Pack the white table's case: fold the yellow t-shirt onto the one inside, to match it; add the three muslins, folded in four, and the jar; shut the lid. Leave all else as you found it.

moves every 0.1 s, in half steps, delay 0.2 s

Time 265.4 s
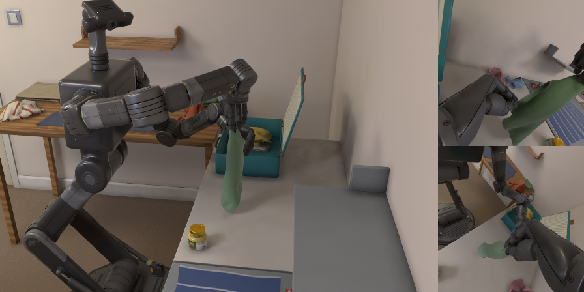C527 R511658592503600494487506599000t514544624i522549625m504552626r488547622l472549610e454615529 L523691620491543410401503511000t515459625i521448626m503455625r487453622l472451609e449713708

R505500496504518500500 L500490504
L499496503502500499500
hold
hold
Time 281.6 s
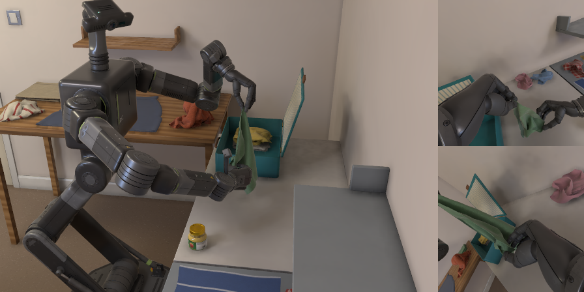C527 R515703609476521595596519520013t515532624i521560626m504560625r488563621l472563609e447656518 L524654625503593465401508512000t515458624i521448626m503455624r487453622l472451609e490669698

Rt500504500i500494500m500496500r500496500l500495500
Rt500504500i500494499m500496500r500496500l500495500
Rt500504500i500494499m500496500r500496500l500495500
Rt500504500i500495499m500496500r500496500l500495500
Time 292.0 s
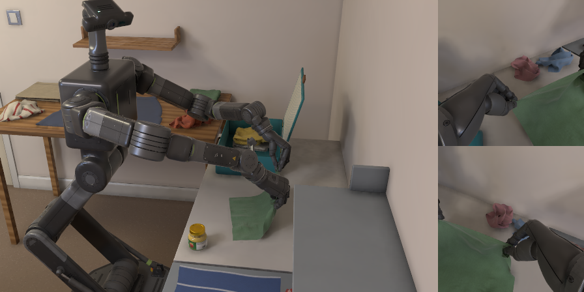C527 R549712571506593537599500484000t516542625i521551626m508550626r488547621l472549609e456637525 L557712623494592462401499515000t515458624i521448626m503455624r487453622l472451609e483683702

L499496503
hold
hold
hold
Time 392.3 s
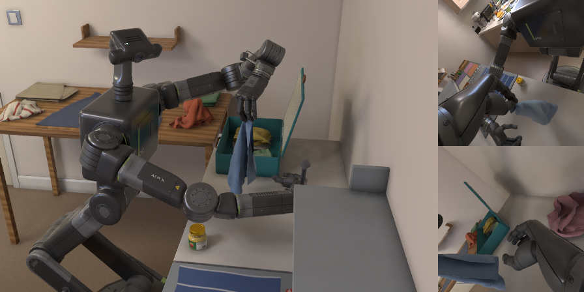C527 R553703590438518576578525558030t515524624i521569625m504569625r487570622l473571609e487687528 L523654605500600500569500572000t511457624i521453625m509446627r487453621l472451609e517643681

hold
hold
hold
hold
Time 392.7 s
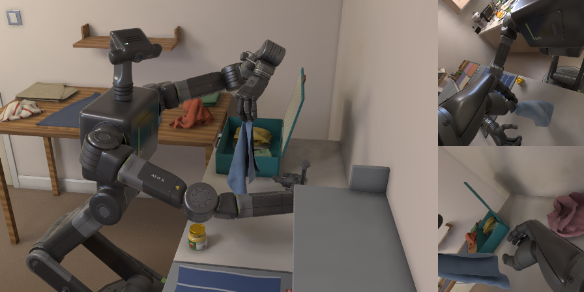C527 R553703589438518576578525558030t515524624i521569625m504569625r487570622l473571609e487687528 L523654605500600500569500572000t511457624i521453625m509446627r487453621l472451609e517644681

R497498497 L497498497
hold
hold
hold
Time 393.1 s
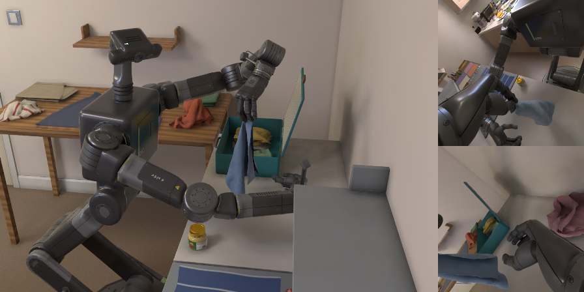C527 R553703589438518576578525558030t515524624i521569625m504569625r487570622l473571609e487687528 L523654605500600500569500572000t511457624i521453625m509446627r487453621l472451609e517644681

hold
hold
hold
hold
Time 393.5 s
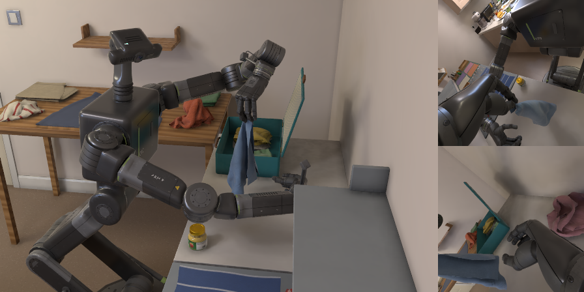C527 R553703589438518576578525557030t515524624i521569625m504569625r487570622l473571609e487687528 L523654605500600500569500572000t511457624i521453625m509446627r487453621l472451609e517644680

hold
hold
hold
hold
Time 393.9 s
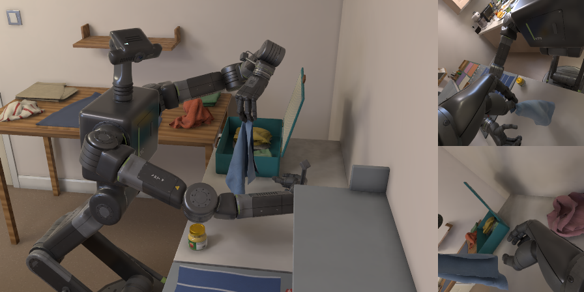C527 R553703589438518576578525557030t515524624i521569625m504569625r487570622l473571609e487687528 L523654605500600500569500572000t511457624i521453625m509446627r487453621l472451609e517644680

hold
hold
hold
hold
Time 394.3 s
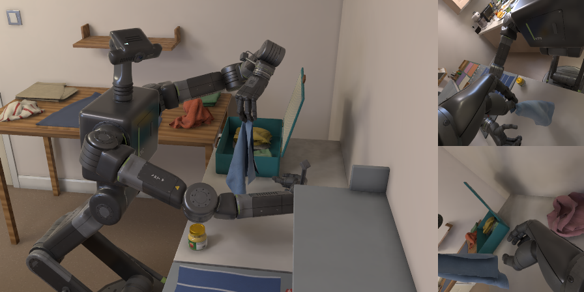C527 R553703589438518576578525557030t515524624i521569625m504569625r487570622l473571609e487687528 L523654605500600500569500572000t511457624i521453625m509446627r487453621l472451609e517644680

hold
hold
hold
hold
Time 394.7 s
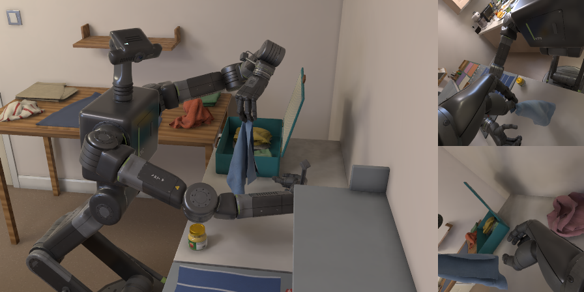C527 R553703589438518576578525558030t515524624i521569625m504569625r487570622l473571609e487687528 L523654605500600500569500572000t511457624i521453625m509446627r487453621l472451609e517644680

hold
hold
hold
hold
hold
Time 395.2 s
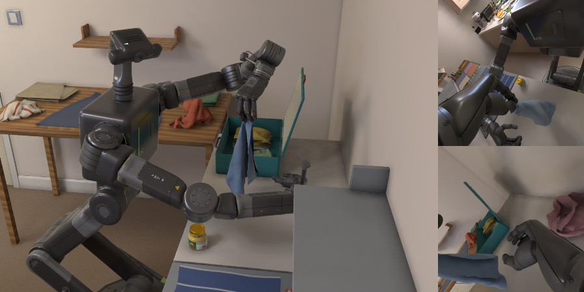C527 R553703589438518576578525558030t515524624i521569625m504569625r487570622l473571609e487687528 L523654605500600500569500572000t511457624i521453625m509446627r487453621l472451609e517644680

hold
hold
hold
hold
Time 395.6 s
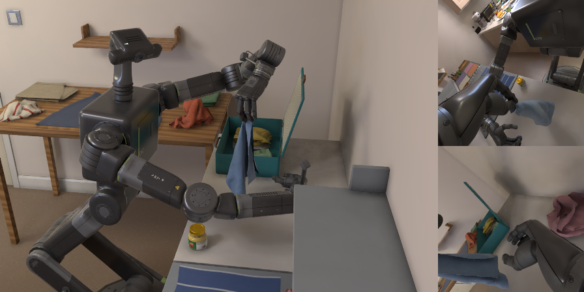C527 R553703589438518576578525558030t515524624i521569625m504569625r487570622l473571609e487687528 L523654605500600500569500572000t511457624i521453625m509446627r487453621l472451609e517644680

R490496506506502493500
R480496515509502485500
R473496518512502482500
R475496519514502481500
R477496518514504481500
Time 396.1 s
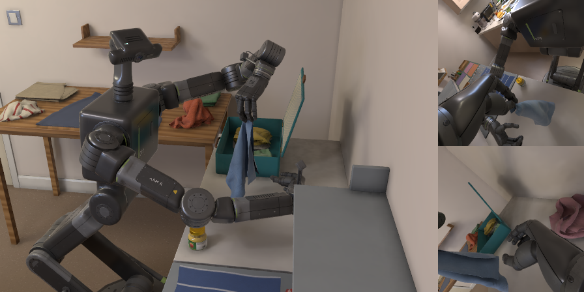C527 R551703591440518577580518558030t515524624i521569625m504569625r487570622l473571609e485690526 L523654605500600500569500572000t511457624i521453625m509446627r487453621l472451609e517644680

R476496521514504481500
R475496519512502482500
R475496519512502482500
R475496519514502481500
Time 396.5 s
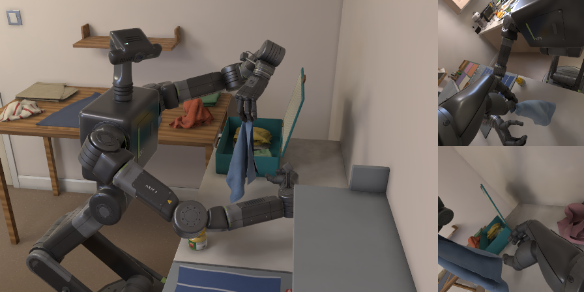C527 R547703595444519580582503557030t515524624i521569625m504569625r487570622l473571609e479697522 L523654605500600500569500572000t511457624i521453625m509446627r487453621l472451609e517644680

R475496519514504481500
R475498519514502481500
R477496518513502484500e483524500
R486498512509502490500
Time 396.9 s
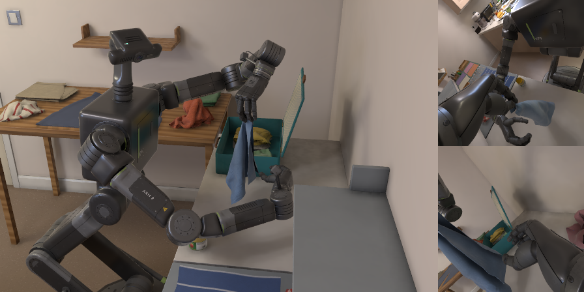C527 R542702599447518583583488555030t515524624i521569625m504569625r487570622l473571609e475704522 L523654605500600500569500572000t511457624i521453625m509446627r487453621l472451609e517644680

hold
hold
hold
hold
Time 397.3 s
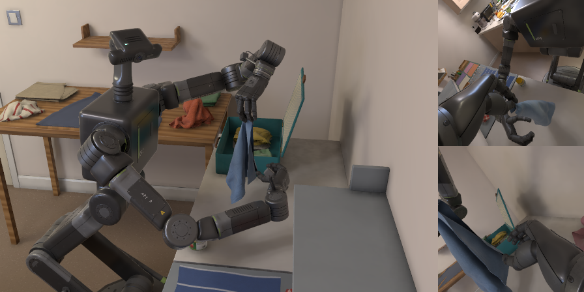C527 R540702601449517584582480553030t515524624i521569625m504569625r487570622l473571609e472707522 L523654605500600500569500572000t511457624i521453625m509446627r487453621l472451609e517644680

hold
R490498508
R484500515
R482502520
R485502521
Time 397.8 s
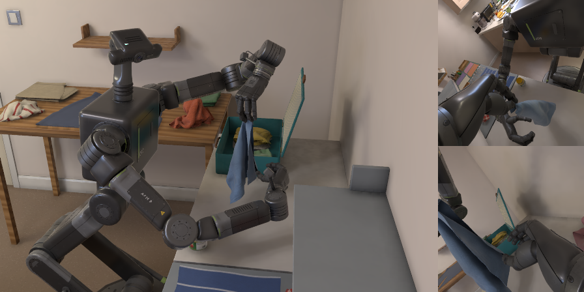C527 R540702602449517584582480553030t515524624i521569625m504569625r487570622l473571609e472707522 L523654605500600500569500572000t511457624i521453625m509446627r487453621l472451609e517644680

R486502523
R488500524
R490500523
R490500523
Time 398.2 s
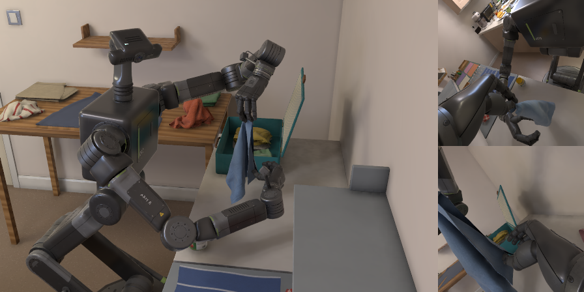C527 R537703606449517584582480553030t515524624i521569625m504569625r487570622l473571609e471709522 L523654605500600500569500572000t511457624i521453625m509446627r487453621l472451609e517644680

hold
R496500506
hold
hold
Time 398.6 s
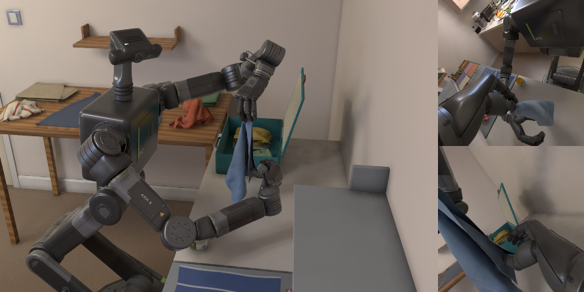C527 R536703610449517584582480553030t515524624i521569625m504569625r487570622l473571609e471710524 L523654605500600500569500572000t511457624i521453625m509446627r487453621l472451609e517644680

hold
hold
hold
hold
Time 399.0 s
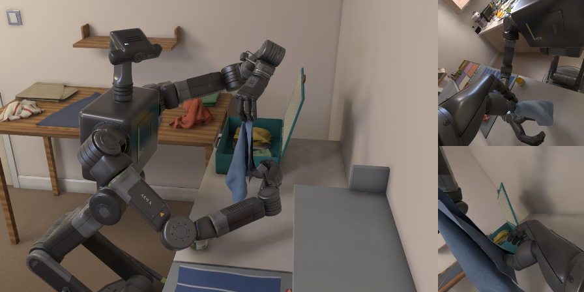C527 R536704610449517584582480553030t515524624i521569625m504569625r487570622l473571609e471711524 L523654605500600500569500572000t511457624i521453625m509446627r487453621l472451609e517644680

hold
hold
hold
hold
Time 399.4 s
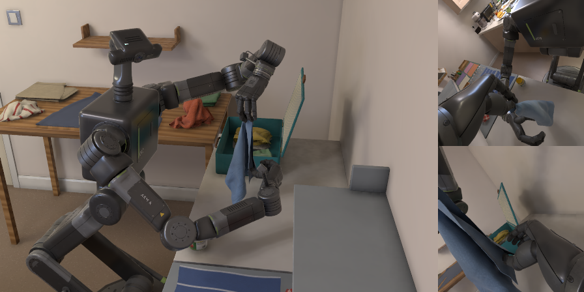C527 R536704610449517584582480553030t515524624i521569625m504569625r487570622l473571609e471711524 L523654605500600500569500572000t511457624i521453625m509446627r487453621l472451609e517644680

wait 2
R498498501t500505500i500496500m500495500r500495500l500495500
R496498501
Rt500505500i500496500m500495500r500495500l500495500
R496498501t500504500i500496500m500495500r500495500l500495500
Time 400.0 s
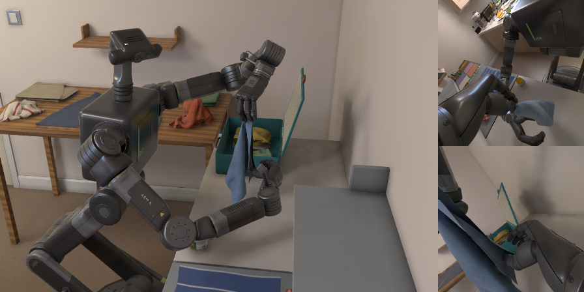C527 R536704610449517584582480553028t515525624i521569625m504568625r487569622l473570609e471711524 L523654605500600500569500572000t511457624i521453625m509446627r487453621l472451609e517644680

R497498503t500504500i500496500m500495500r500495500
Rt500504500i500496500m500495500r500495500l500496500
Rt500504500i500496500m500495500r500495500l500496500
Rt500505500i500496500m500495500r500495500l500496500
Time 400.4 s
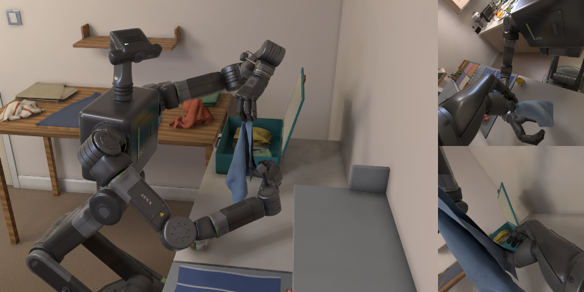C527 R536704610449517584582480553016t515531624i521563625m504561625r487562622l472563609e471711524 L523654605500600500569500572000t511457624i521453625m509446627r487453621l472451609e517644680

Rt500505500i500496500m500495500r500495500l500495500
Rt500505500i500496500m500495500r500495500l500495500
Rt500505500i500495500m500495500r500494500l500495500
Rt500505500i500495500m500494500r500494500l500495500
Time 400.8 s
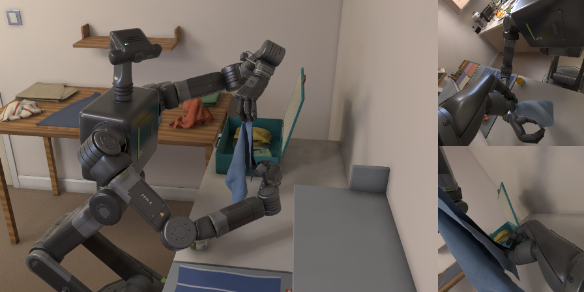C527 R536704610449517584582480553004t515537625i521558625m504555626r487555622l472558609e471711524 L523654605500600500569500572000t511457624i521453625m509446627r487453621l472451609e517644680

Rt500506500i500495500m500494500r501495500l500495500
Rt500508499i500493499m500495499l501496500
Rt500503498i500492498
Rt500513496m501494497
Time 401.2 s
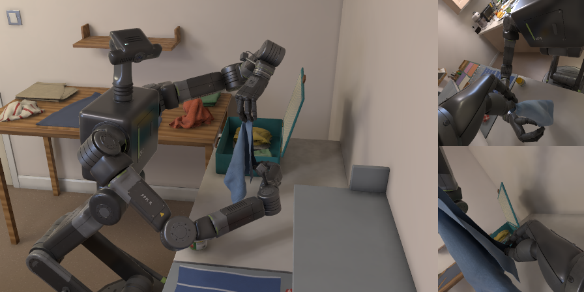C527 R536704610449517584582480553000t515539626i521555626m504551627r487548622l472551609e471711524 L523654605500600500569500572000t511457624i521453625m509446627r487453621l472451609e517644680

Rt502529488i498486494m501490494
Rt504543479i497480490m502486492
Rt506544475i498477488
hold
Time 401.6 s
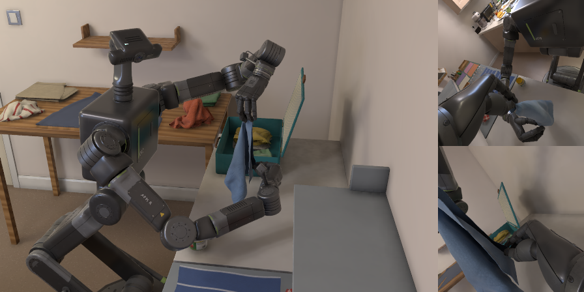C527 R536704610449517584582480553000t515540626i521552626m504548626r488547622l473549609e471711524 L523654605500600500569500572000t511457624i521453625m509446627r487453621l472451609e517644680

Rt506538477
hold
hold
hold
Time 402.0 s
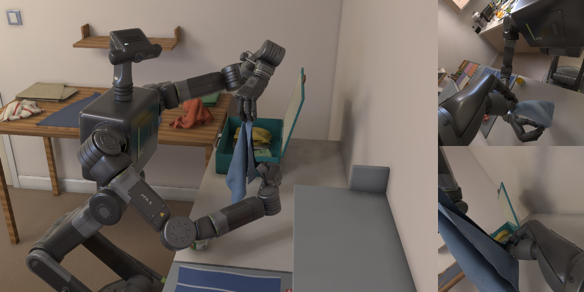C527 R536704610449517584582480553000t514546624i521554627m503545625r488547622l473549609e471711524 L523654605500600500569500572000t511457624i521453625m509446627r487453621l472451609e517644680

hold
hold
hold
hold
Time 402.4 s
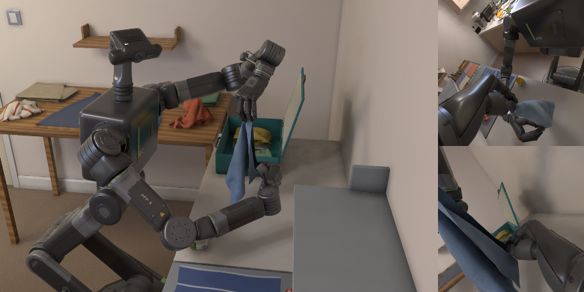C527 R536704610449517584582480553000t514546624i521555627m503545625r488547622l473549609e471711524 L523654605500600500569500572000t511457624i521453625m509446627r487453621l472451609e517644680

hold
hold
hold
hold
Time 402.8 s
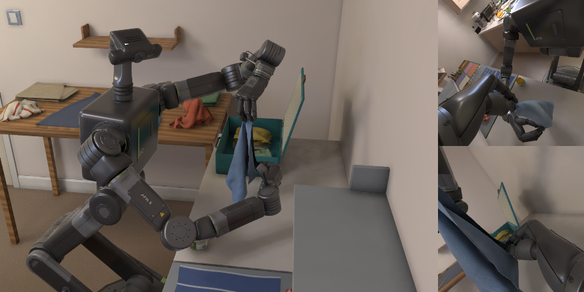C527 R536704610449517584582480553000t514546624i521555627m503545625r488547622l473549609e471711524 L523654605500600500569500572000t511457624i521453625m509446627r487453621l472451609e517644680

hold
hold
hold
R499494477494508500500 L497498499498500501500
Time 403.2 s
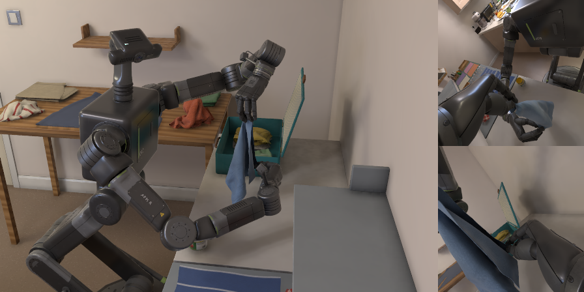C527 R536704610449517584582480553000t514546624i521555627m503545625r488547622l473549609e471711524 L523654605500600500569500572000t511457624i521453625m509446627r487453621l472451609e517644680

R500492452487516501500 L500498500
R500488435486522502500 L502498499497500503500
R498486436486522503500 L501498497
R495484439486520503500e472474431 L499498498497500503500
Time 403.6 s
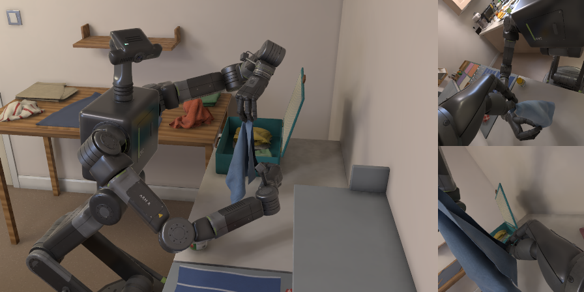C527 R536703607453521586585482550000t514546624i521555627m503545625r488547622l473549609e469710520 L523654605499600499569501572000t511457624i521453625m509446627r487453621l472451609e517644680

R496482441484520504500 L500498500
R494480442484522502500 L503498501496500501500
R490480444486520502500 L503498501496500501500
R488480444486518503500 L501498502495500504500
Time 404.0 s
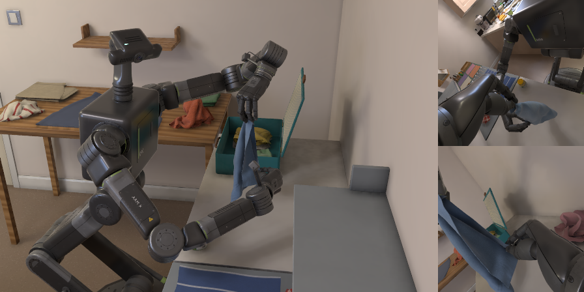C527 R536701594465528589591489539000t514546624i521555627m503545625r488547622l473549609e463706506 L524654604497600497569504572000t511457624i521453625m509446627r487453621l472451609e517645680

R486480445486514503500 L501500502495498504500
R487476447486512503500 L503502501494498507500
R485472448486510503500 L503502501494498507500
R485470448487510505500 L501504502493498505500
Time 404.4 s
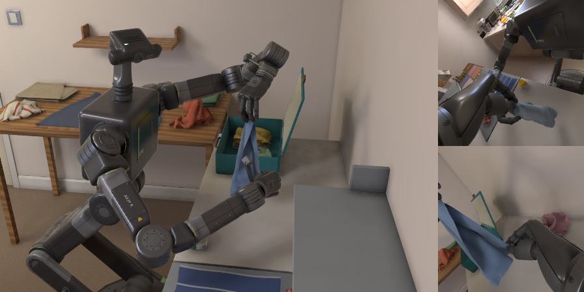C527 R535698583476537590596494528000t515546624i521555627m503545625r488547622l473549609e457699495 L524654604495600495569507572000t511457624i521453625m509446627r487453621l472451609e517646681

R485468448487510505500 L501504502493498505500
R486466450486512503500e474454463 L501506502493498505500
R486464454486512503500e476454467 L503506501494498507500
R487462458487514501500e475454469 L503508501494496507500
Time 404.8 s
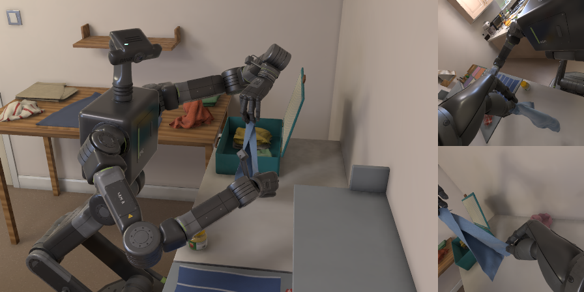C527 R533693572482544588598499521000t515546624i521555627m503545625r488547622l473549609e452691487 L525655604491599490568513573000t511457624i521453625m509446627r487453621l472451609e517648682

R486460460487514501500 L503510503492496507500
R485456463487516499500 L504516505490496508500
R487454467486516497500 L506520504489496509500
R487450468486518497500 L505526502489496509500
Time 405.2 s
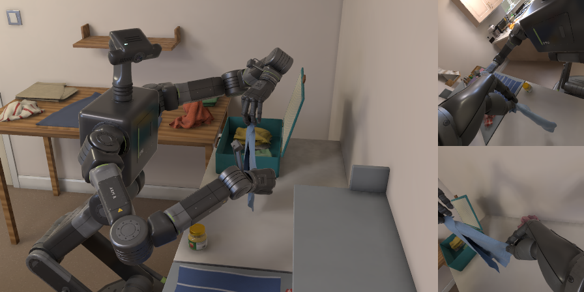C527 R531686563489552585599502511000t515546624i521555627m503545625r488547622l473549609e446682480 L526657604487598486565519573000t511457624i521453625m509446627r487453621l472451609e517651684

R488446470486518497500 L507530501489496509500e496526517
R486442471486518497500 L507532501489496509500
R486444476486516497500 L507532501490496508500
R492460486 L503520503493496505500
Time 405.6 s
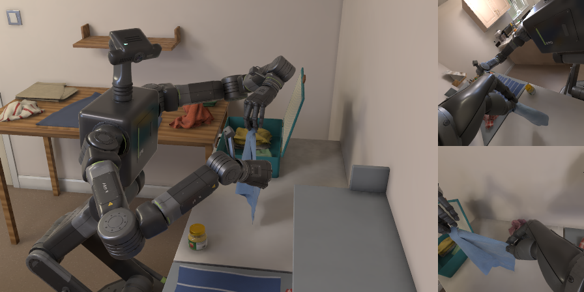C527 R529677556500560580600501499000t515546624i521555627m503545625r488547622l473549609e442674476 L527662604482596478562529573000t511457624i521453625m509446627r487453621l472451609e516657687

R496482495496504500500i498473487
L499500503
R498498501
hold
